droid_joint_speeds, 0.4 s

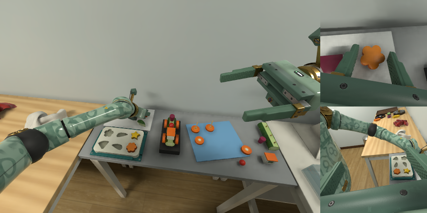R joints 46 50 -22 119 -73 82 -69, 367 -124 399, -15 97 -20, 99 15 1, 110. L joints 55 31 -70 79 50 -52 -132, 623 156 36, 62 -23 -75, -34 -94 1, 51. Torso joints 390. Base. Camera 130 9 580, 71 8 -70, 11 -99 0

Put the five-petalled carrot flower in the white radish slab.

[0.00, 0.00, 0.00, 0.00, 0.00, 0.00, 0.00, 0.00, -0.01, 0.00, 0.00, 0.00, -0.04, 0.02, 0.01, 0.72, 0.000, 0.000, 0.000, 0.000]
